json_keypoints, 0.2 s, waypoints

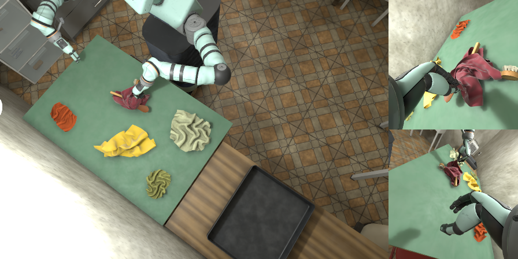R 595 -214 104, 0 0 -100, 23 97 0, 40, tips 13 13 105, 18 66 105, 3 66 105. L 566 177 82, 0 0 -100, -95 31 0, 0, tips 10 -37 104, 18 -37 104, 4 -37 105. Base. Camera 797 667 1245, -20 -15 -97, -57 82 -1
{"right": {"points": [594.7, -214.4, 223.5, 588.3, -243.8, 103.5, 602.1, -185.1, 103.5], "thumb": [12.7, 12.6, 104.5], "index": [17.7, 65.5, 105.4], "middle": [3.3, 65.6, 105.4]}, "left": {"points": [565.8, 176.6, 201.8, 556.6, 179.6, 81.8, 575.7, 173.4, 81.8], "thumb": [9.9, -37.3, 103.8], "index": [17.9, -36.8, 103.5], "middle": [3.5, -37.2, 105.2]}, "base": [0.0, 0.0, 0.000]}

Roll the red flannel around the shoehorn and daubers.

{"right": {"points": [594.7, -214.6, 223.5, 588.3, -243.9, 103.5, 602.0, -185.2, 103.6], "thumb": [12.6, 12.7, 104.5], "index": [18.2, 65.7, 105.1], "middle": [3.2, 66.4, 105.0]}, "left": {"points": [565.8, 176.7, 201.8, 556.6, 179.7, 81.8, 575.7, 173.6, 81.8], "thumb": [17.9, -69.6, 83.9], "index": [13.8, -16.8, 90.7], "middle": [4.7, -26.9, 98.5]}}
